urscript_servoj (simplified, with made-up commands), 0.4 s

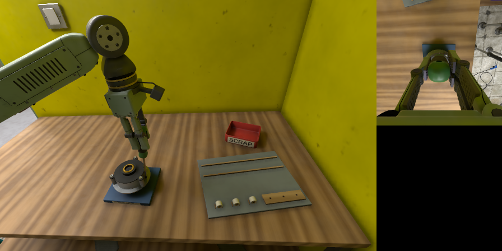R joints -68 108 66 102 64 106 36, 659 88 213, 1 -6 -100, -98 -22 0, 32. Torso joints 607. Base. Camera 359 -165 511, 75 30 -58, 33 -94 -6
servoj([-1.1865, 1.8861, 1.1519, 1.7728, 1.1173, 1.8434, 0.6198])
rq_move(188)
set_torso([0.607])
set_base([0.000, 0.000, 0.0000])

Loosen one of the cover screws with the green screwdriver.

servoj([-1.2074, 1.9042, 1.1656, 1.7692, 1.1437, 1.8803, 0.6558])
rq_move(192)
